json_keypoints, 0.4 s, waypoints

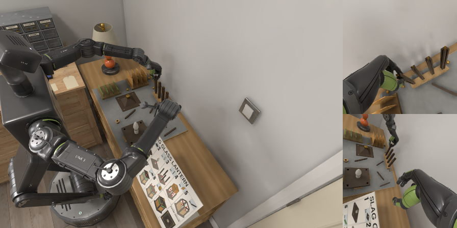R 523 -261 343, 0 1 -100, 65 76 1, 41, tips 15 19 124, 24 75 126, 6 75 125, -10 41 65, -22 39 59. L 689 165 179, 0 -8 -100, -100 1 0, 2, tips 16 -34 124, 17 -58 125, 6 -45 63, -10 -43 56, -20 -38 54. Base. Camera 192 -756 1130, 36 51 -78, 86 -50 8
{"right": {"points": [523.8, -262.3, 462.6, 503.6, -284.3, 342.4, 543.2, -237.9, 342.7], "thumb": [15.0, 18.7, 124.3], "index": [24.1, 74.7, 125.6], "middle": [6.2, 74.8, 125.1], "ring": [-9.8, 40.7, 65.5], "little": [-21.7, 39.2, 59.2]}, "left": {"points": [688.9, 175.3, 298.8, 677.6, 165.4, 179.2, 700.0, 165.2, 179.2], "thumb": [15.8, -34.0, 123.9], "index": [16.7, -57.7, 125.3], "middle": [6.5, -45.2, 62.6], "ring": [-10.0, -43.1, 56.3], "little": [-20.3, -38.1, 53.6]}, "base": [0.0, 0.0, 0.000]}

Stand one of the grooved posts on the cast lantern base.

{"right": {"points": [522.6, -262.5, 463.0, 502.3, -284.7, 342.8, 542.1, -237.9, 343.1], "thumb": [14.5, 18.9, 124.3], "index": [24.2, 75.4, 125.6], "ring": [-9.8, 40.7, 65.6], "little": [-21.1, 39.3, 58.4]}, "left": {"points": [663.4, 158.0, 339.8, 652.8, 152.4, 220.0, 672.0, 147.1, 220.2], "thumb": [17.6, -45.5, 120.4], "index": [18.1, -46.5, 121.3], "middle": [6.4, -45.3, 63.1], "ring": [-10.2, -43.2, 55.8], "little": [-19.5, -38.1, 54.0]}, "base": [0.1, 0.0, 0.000]}
